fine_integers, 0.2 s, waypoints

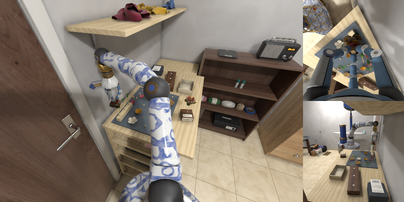R 591 -83 1043, -1 0 -100, 81 -59 -1, 14, tips 0 -15 147, 13 8 147, -13 8 147. Base. Camera 6 98 1504, 60 -48 -65, -62 -78 0
59136,-8290,104307,-28000,-14210,176,1426,0,-1526,14680,1301,761,14700,-1303,754,14683,0,0,0

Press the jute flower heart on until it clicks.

59140,-8305,104199,-28001,-14200,164,0,0,-1088,14499,677,445,14423,-682,447,14402,-11,-8,-1
